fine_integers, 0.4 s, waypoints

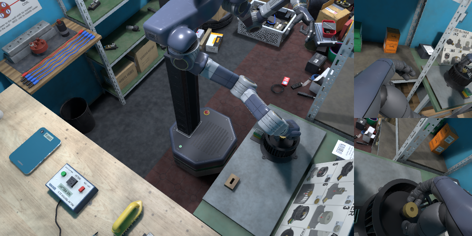R 564 -209 1023, 0 -1 -100, 49 87 0, 34, tips 15 23 124, 24 71 126, 6 71 125, -10 40 66, -21 39 60. L 404 247 1156, -2 -82 -57, -100 2 1, 80, tips 15 1 125, 24 -94 125, 6 -94 125, -10 -40 66, -21 -39 59. Base. Camera 635 -886 2060, -40 41 -82, 80 59 -10
56413,-20897,102308,7915,30392,-80,3360,1489,2251,12409,2403,7104,12562,646,7118,12538,-986,4028,6612,-2136,3888,5978,40371,24689,115625,16220,-16549,8355,8004,1523,86,12482,2401,-9410,12550,632,-9427,12501,-983,-4036,6591,-2094,-3883,5939,0,0,0

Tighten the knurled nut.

56315,-20638,102295,2032,31363,-2,3343,1502,2317,12412,2402,7110,12560,648,7123,12535,-988,4030,6613,-2113,3952,5946,40336,24801,115637,16209,-16553,8362,8006,1533,133,12431,2405,-9406,12552,626,-9462,12502,-988,-4043,6581,-2062,-3885,5938,-5,2,1
